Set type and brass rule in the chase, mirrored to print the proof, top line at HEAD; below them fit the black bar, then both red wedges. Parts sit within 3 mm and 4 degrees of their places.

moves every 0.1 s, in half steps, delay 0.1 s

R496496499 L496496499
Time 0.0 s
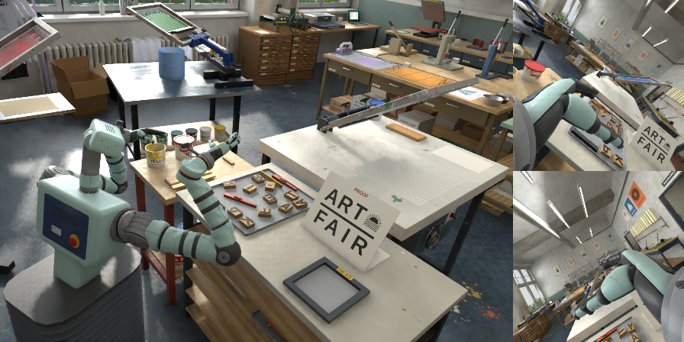C530 R486651569503497600594465496080t513490603i518589604m503590605e497720500 L414684629597511477478494403081t513510603i518411604m503410605e364749634

R495492497 L495492497e492496503
R495482495e496486487 L495482497e474484515
R493472495e492474477 L493472495e460470517
R491462495502500498500e490464477 L491462494502500500500e455462512
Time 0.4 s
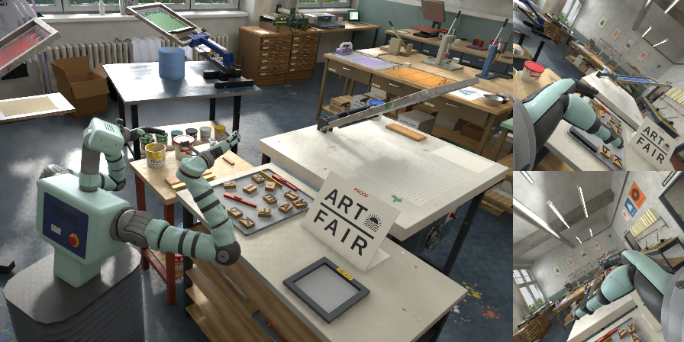C530 R486647569503497600594465496080t513490603i518589604m503590605e496716497 L414680628597512478478494403081t513510603i518411604m503410605e359744637

R493452495e490456477 L493452495e457452508
R495448497e490446477 L496446499e459444507
R498448498e490446479 L496448499e464446502
R498454500e491452483 L496454501e471456495
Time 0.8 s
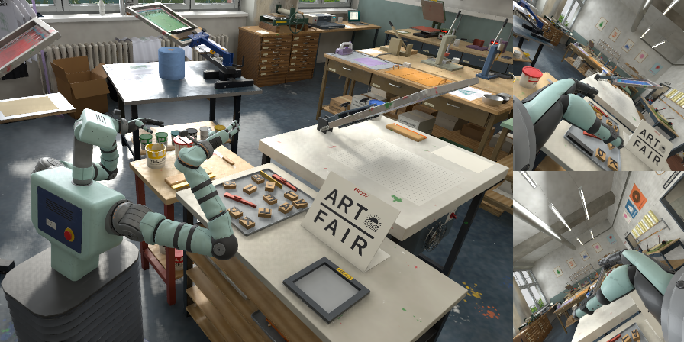C530 R485636568503496600593464496080t513490603i518589604m503590605e494704492 L413669628597512478478495403081t513510603i518411604m503410605e350731639

R498458498e492458487 L496458501500500498500e474462490
R498458498e492458487 L498460500e476462492
R496456501e494456487 L498458500e479458494
R496460501e494458489 L496460499e480460491
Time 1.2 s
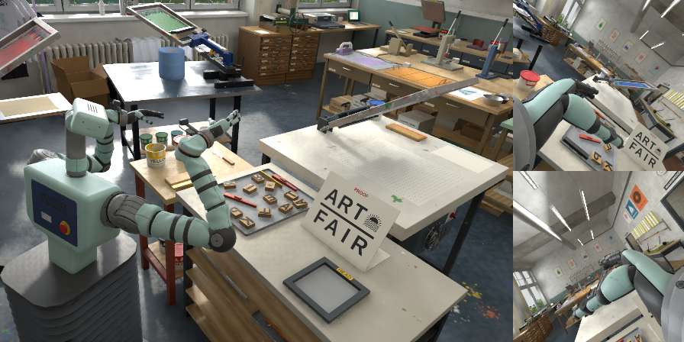C530 R485627568503496600593464496080t513490603i518589604m503590605e492694489 L413660628597511477478495403081t513510603i518411604m503410605e345722637

R496460499e494460491 L496460499e482460491
R496458499e494456491 L496458501e482458493
R498460500e494458491 L496460501e482460493
R498460500e495460493 L496462501e482460493
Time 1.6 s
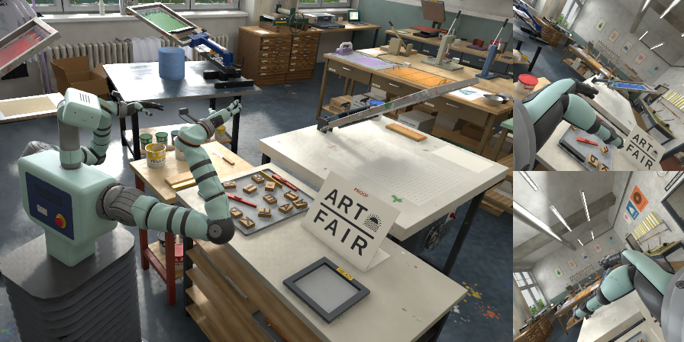C530 R485619568503496600593464496080t513490603i518589604m503590605e491686487 L413652628597511478478495403081t513510603i518411604m503410605e342715636

R498460500e495460493 L498462500e485460495
R496460501e495460493 L498460500e487458494
R496460501e495458495 L496460501e485458495
R498460500e497460494 L496462501498500500500e485458495
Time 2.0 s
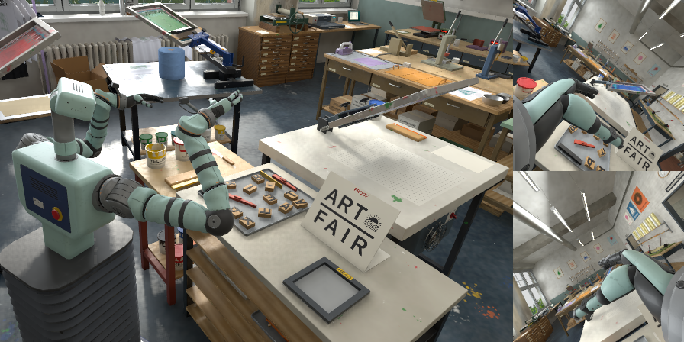C530 R485611569503496600593464496080t513490603i518589604m503590605e490677485 L413644628597511478478495403081t513510603i518411604m503410605e338705635

R498462500e497460496 L496462501e485458497
R496464501498500500500e498462498 L498462500e485458497
R496468501e498468498 L498468500e483462495
R498474500e498476500 L496476501e481470495
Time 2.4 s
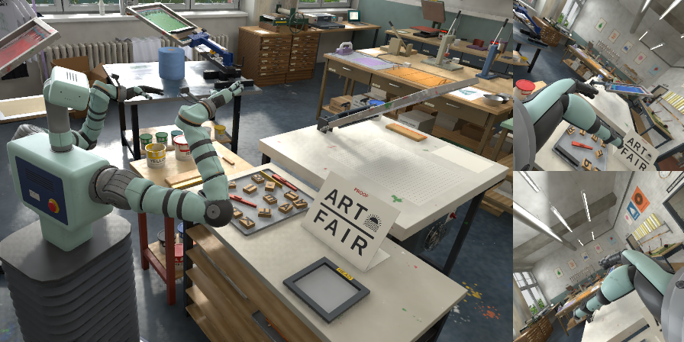C530 R486603569503497600593464496080t513490603i518589604m503590605e489668484 L414636628597511477478494403081t513510603i518411604m503410605e335696634

R496486501 L496488501e484482499
R496494501
hold
hold
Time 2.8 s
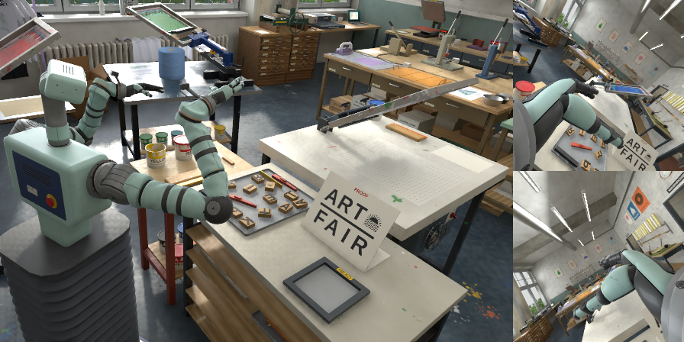C530 R486601569503497600593465496080t513490603i518589604m503590605e489666484 L414634629597511477478494403081t513510603i518411604m503410605e332692634

hold
hold
B501500498
B502499491
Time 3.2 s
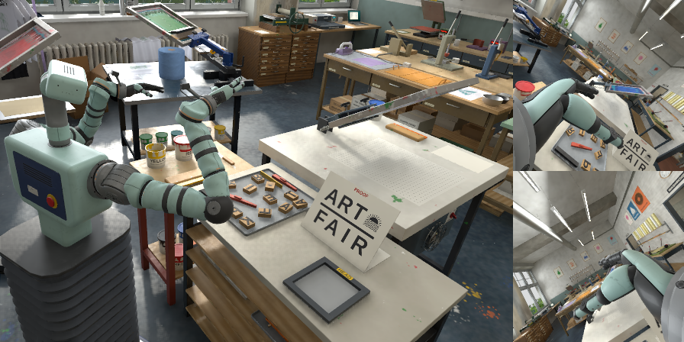C530 R486601569503497600593464496080t513490603i518589604m503590605e489665484 L414634629597511477478494403081t513510603i518411604m503410605e332692634

B505497481
B508495471
B510494462
B512493454
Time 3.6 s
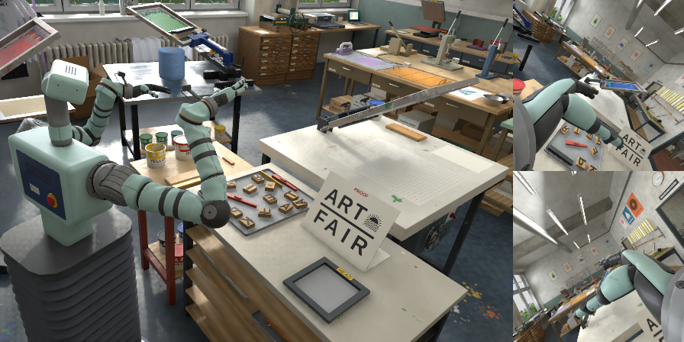C530 R490601562510497599593464490080t513490603i518589604m503590605e488665478 L423634626595511471471494404081t513510603i518411604m503410605e340692637

B514491446
B515490439
B517489433
B518488429
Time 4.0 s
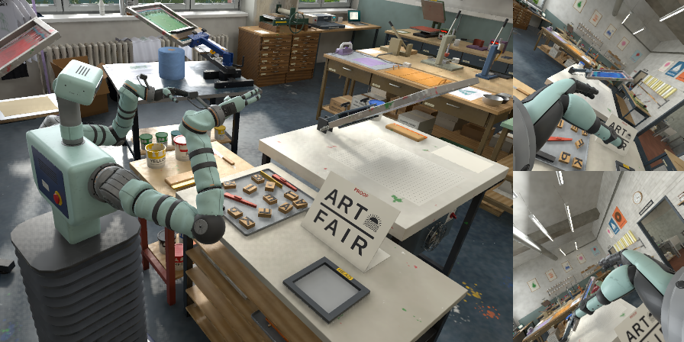C530 R502601542527497596590464474080t513490603i518589604m503590605e485665461 L446634617588511454455494411081t513510603i518411604m503410605e364692642

B519488425
B519488423
B520487422
B520487422
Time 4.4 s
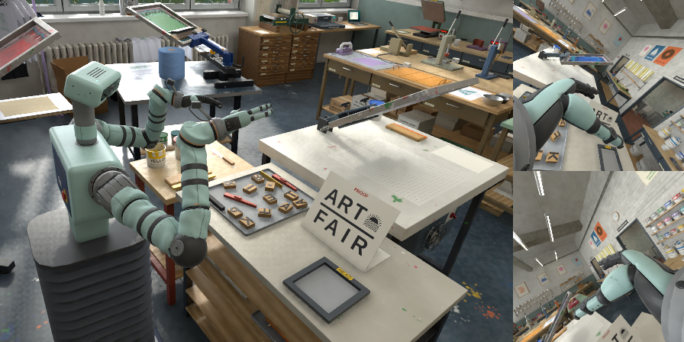C530 R511601509552497586580464451080t513490603i518589604m503590605e472665433 L477634596573511433433494426081t513510603i518411604m503410605e408692641

B519487424
B519488426
B518489431
B516489437
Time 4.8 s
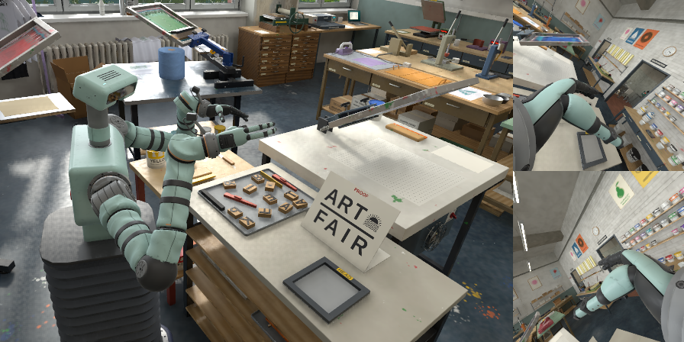C530 R512601479570497572566465434080t513490603i518589604m503590605e456665414 L499634571556511418418494443081t513510603i518411604m503410605e442691631

B514490443
B513492450
B511494458
B508495467
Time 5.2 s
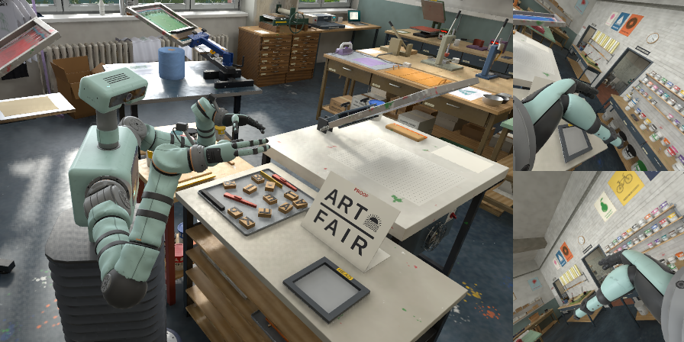C530 R509601460579497561556465425080t513490603i518589604m503590605e446665405 L509634553543511411410494456081t513510603i518411604m503410605e459691622

R495496507500500500500 L497496505500500500500 B506496476
L494496503 B504498486
R496496503 B502500494
B502501493
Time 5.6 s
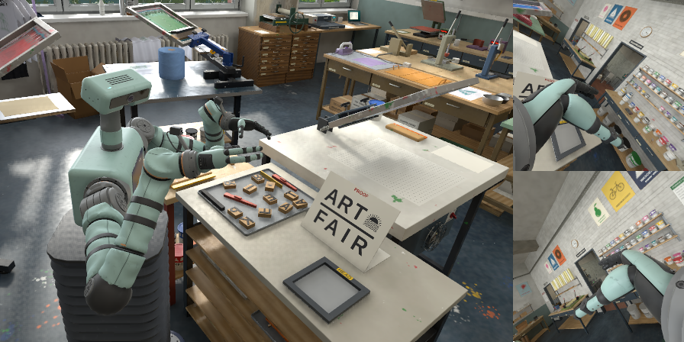C530 R506601452583497556551465422080t513490603i518589604m503590605e439665400 L513634545538511408408494462081t513510603i518411604m503410605e469691615

B504503485
B507505476
B511507466
B514508457
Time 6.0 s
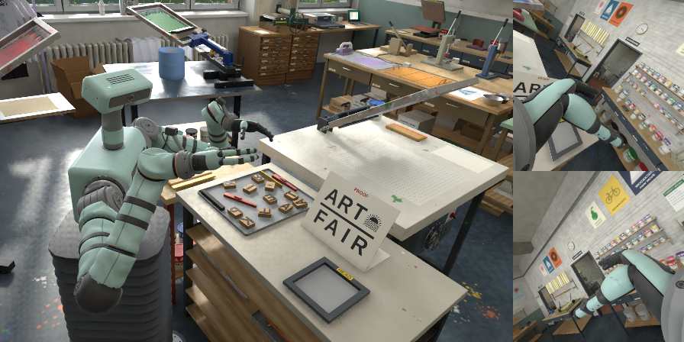C530 R503601448586497551547465419080t513490603i518589604m503590605e434665400 L515634541532511406406495467081t513510603i518411604m503410605e475691614

B516509449
B518510442
B520512435
B521512430
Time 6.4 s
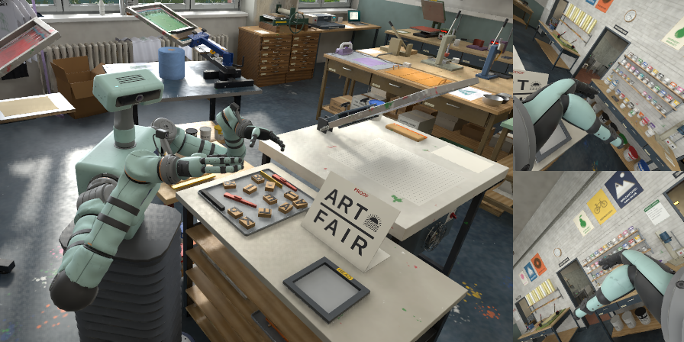C530 R496601437593497536532465412080t513490603i518589604m503590605e421665401 L523634526516511402402494483081t513510603i518411604m503410605e494691605

B523513426
B524513424
B524513422
L500498502 B525514422
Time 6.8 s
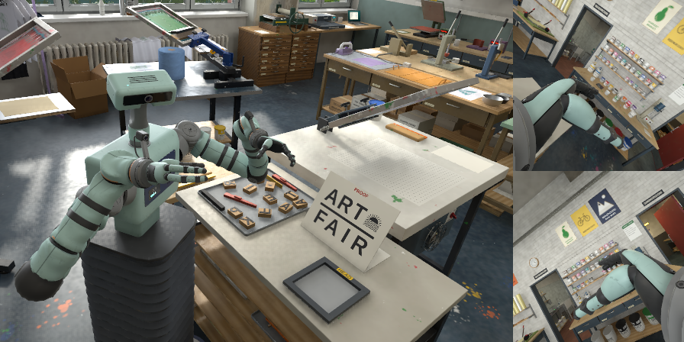C530 R480601422599497510508465407080t513490603i518589604m503590605e395665408 L529634501490511401401494509081t513510603i518411604m503410605e524691583

B525514423
B523513425
B522512428
B521512433
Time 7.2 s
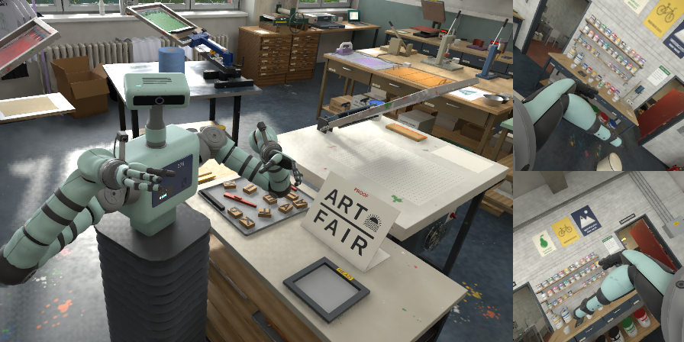C530 R465601413599497489489465407080t513490603i518589604m503590605e381665416 L530634481470511405405494530081t513510603i518411604m503410605e539691565

B519511439
B517510445
B515508453
B512507461
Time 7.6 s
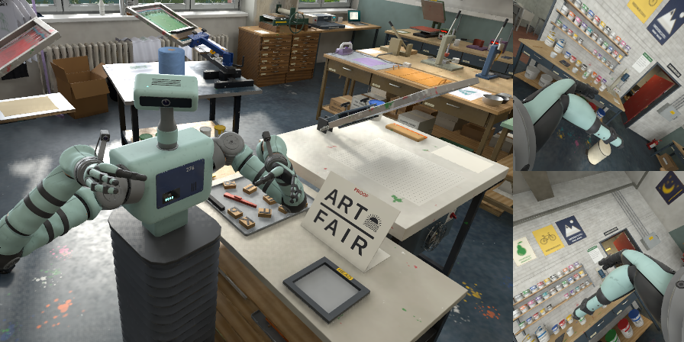C530 R450601409596497471472465411080t513490603i518589604m503590605e368665427 L526634463453511413412494547081t513510603i518411604m503410605e552691543

B509506470
B506504480
B503502489
hold
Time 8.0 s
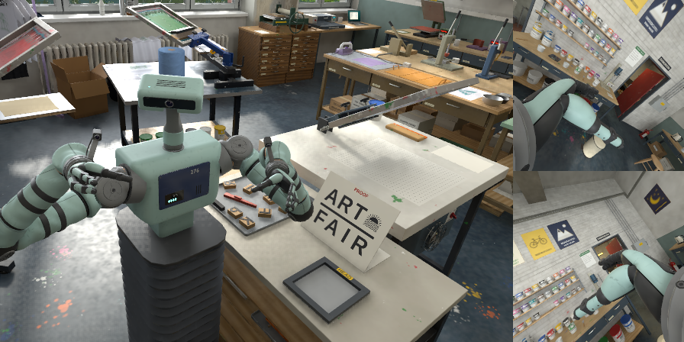C530 R444601407593497463465465413080t513490603i518589604m503590605e362665433 L524634455446511417416494554081t513510603i518411604m503410605e556691531

R497496505
hold
hold
hold
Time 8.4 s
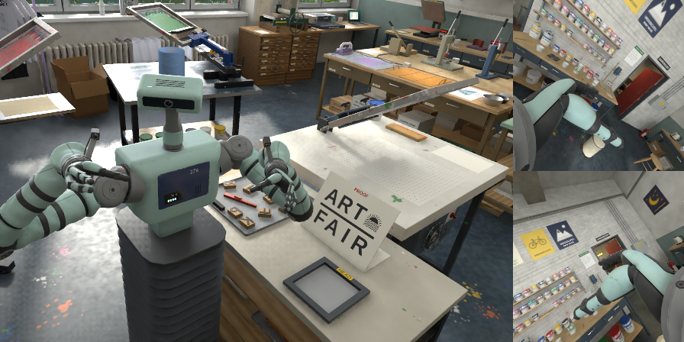C530 R443601407593497463464465413080t513490603i518589604m503590605e362665434 L523634455446511417416494554081t513510603i518411604m503410605e557691530

hold
hold
hold
L513500506504500501500t500498501i500502501m500503500
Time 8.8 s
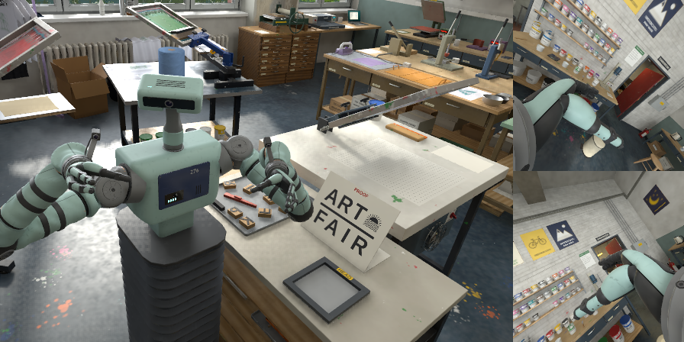C530 R443601407593497463465465413080t513490603i518589604m503590605e362665434 L524634455446511417416494554081t513510603i518411604m503410605e557691530

L530506507511502502500t500495501i500505501m500505500
L555514511519504505500m500505500
L578522515528504507500t500495500i500505500m500505500
L590528525532504507500t500491501i500504501m500502500
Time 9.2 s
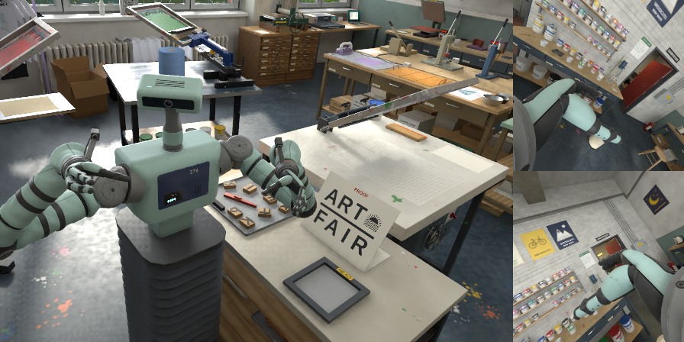C530 R443601407593497463465465413080t513490603i518589604m503590605e362665434 L532637456444519420417486555078t513506604i518416605m503415605e560690534

L589530533533504504500t500499500i500501500m500502500e534476555
L585534542535504504500t500501500e530474556
L578538551535502502500e527476558
L572540560533500500500
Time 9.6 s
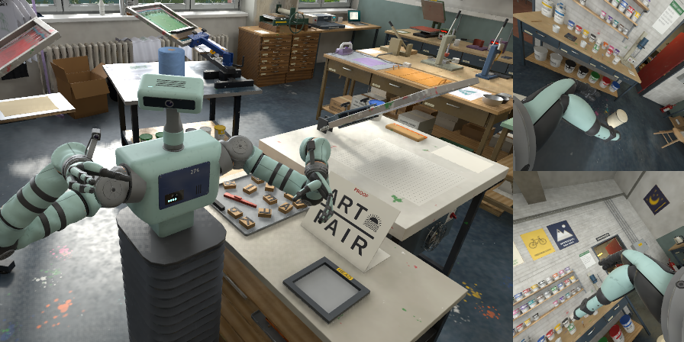C530 R443601407593497463465465413080t513490603i518589604m503590605e362665434 L552646464440537429420468551073t513503605i518418606m503418605e567685547

L564542566532498498500
L557542571530496499500e517482572
L548542577528496497500e511486573
L539544582526494495500e505488576
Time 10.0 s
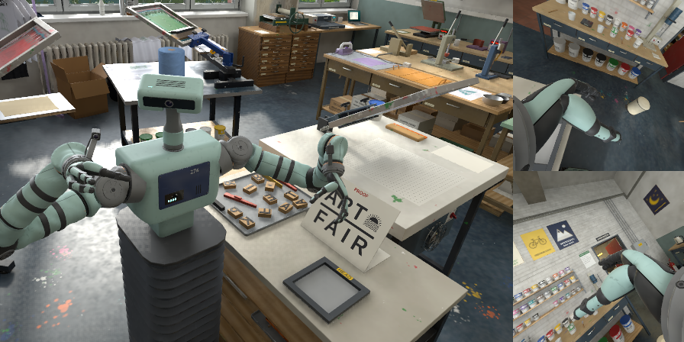C530 R443601408593497463465465413080t513490603i518589604m503590605e362665434 L566657479441552438419458541073t513504605i518418605m503418605e572681563

L533544585526492495500e499492586
L526544589524490496500e493490587
L520542592522490496500e488490583
L514544593522490496500e482494584
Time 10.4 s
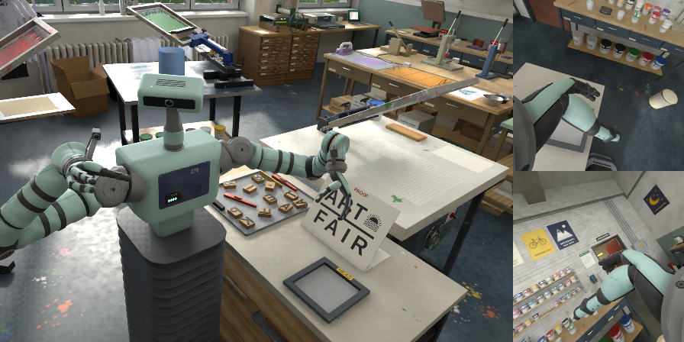C530 R443601408593497463465465413080t513490603i518589604m503590605e362665434 L574669501448566445415454526073t513504605i518418605m503418605e571679587

L510544592521488494500e476496583
L508542592521488494500e470496584
L504542593519488495500e465502579
L498540594519486495500e461508576
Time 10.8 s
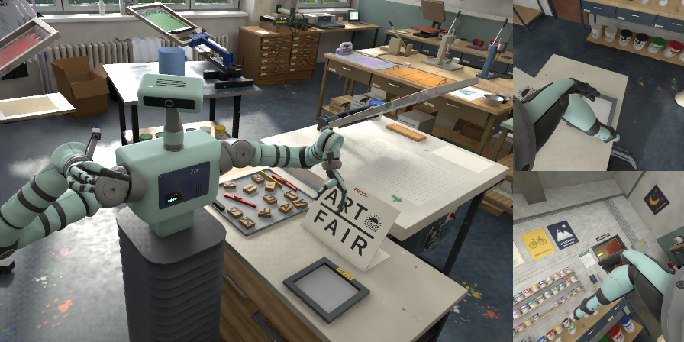C530 R443601408593497463465465413080t513490603i518589604m503590605e362665434 L576678519455574450412454512073t513504605i518418605m503418605e566679601

L497540596519484495500e456512571
L495540596520484497500e451516568
L492538595520484497500e448518564
L490538595519484495500e444518561
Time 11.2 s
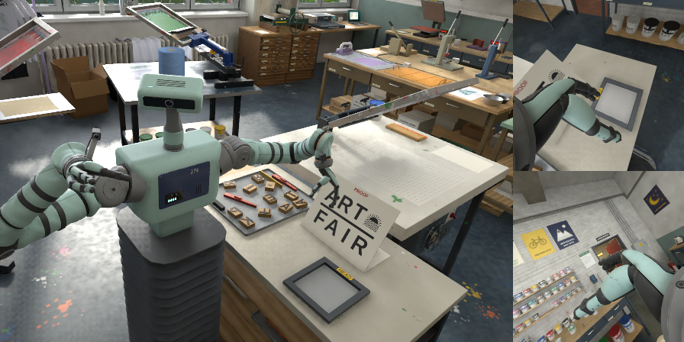C530 R443601408593497463465465413080t513490603i518589604m503590605e362665434 L576687540463582456410457496073t513504605i518418605m503418605e556683617

L489540595519482495500e437518560
L487540596520482497500e430506563
L485538596520482497500e425502560
L482536595518480497500e420502555
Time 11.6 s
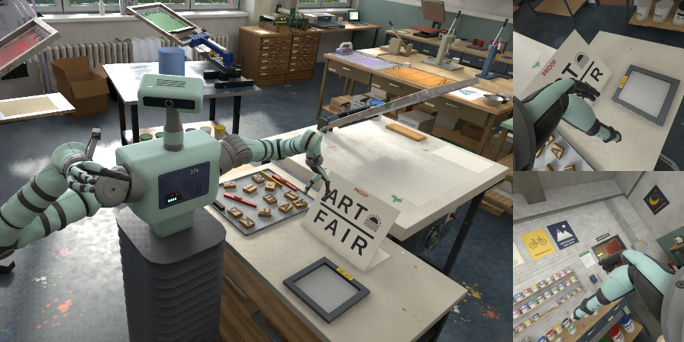C530 R443601408593497463465465413080t513490603i518589604m503590605e362665434 L573697562471588463410462478073t513504605i518418605m503418605e542687631

L482538595518480497500e415508550
L483538597520480497500e417514537
L480536595520478498500e419522526
L480536595518478499500e416528519
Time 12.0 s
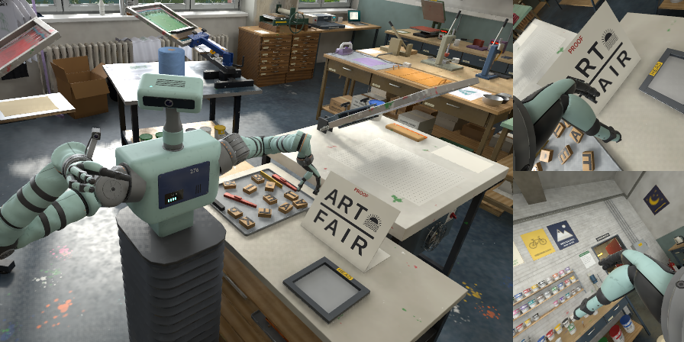C530 R443601408593497463465465413080t513490603i518589604m503590605e362665434 L570706583478593471414468460073t513504605i518418605m503418605e523689641

L480538595518478499500e415528513
L478538595520476500500e417518513
L476536596520476500500e421518504
L476534594518476501500e427534491
